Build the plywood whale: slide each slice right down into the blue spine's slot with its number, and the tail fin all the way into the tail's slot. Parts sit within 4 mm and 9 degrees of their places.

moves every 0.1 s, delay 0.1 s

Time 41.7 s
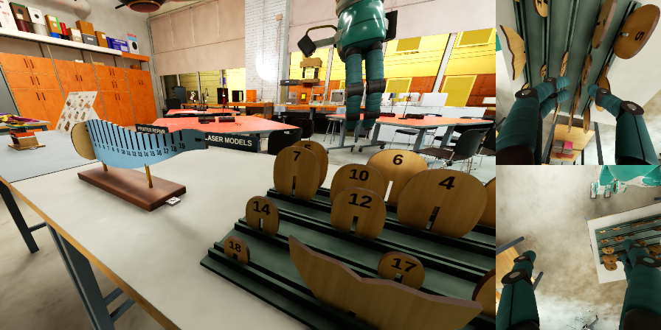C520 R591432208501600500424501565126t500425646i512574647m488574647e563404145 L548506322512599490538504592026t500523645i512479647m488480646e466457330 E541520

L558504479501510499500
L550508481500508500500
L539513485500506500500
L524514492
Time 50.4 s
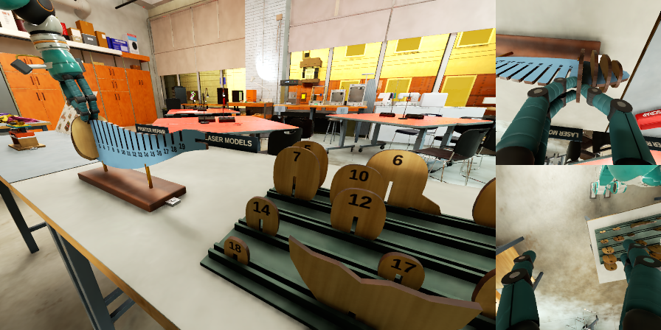C520 R591433208501600500424501565126t500425646i512574647m488574647e563404145 L390509379515598510414508550001t500510645i512492647m488492647e380444298 E541520

L501492500500501500500t500503500i500497500m500497500
L506485499500502500500t500504500i500496500m500496500
L520484497500505500500t500512500i500488500m500489500
L536488494500508500500t500510500
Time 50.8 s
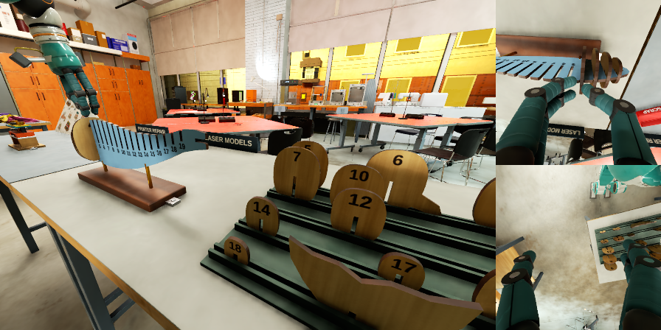C520 R591433208501600500424501565126t500425646i512574647m488574647e563404145 L392505378515598510415508552009t500514646i512489647m488488647e380443298 E541520

L550494492500512500500t500506500
L559499490500515500500i500497500
L563502490500517500500
L563503490501519500500
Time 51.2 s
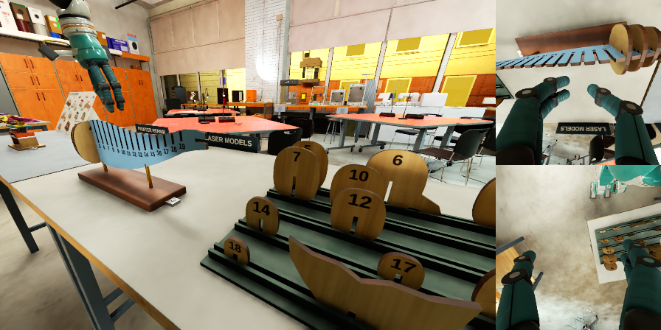C520 R591433208501600500424501565126t500425646i512574647m488574647e563404145 L418503374516599507429507570026t500522646i512479647m488479647e382443300 E541520

L562504490501521500500
L562504490500522500500
L563504491500523499500
L563504491500524499500
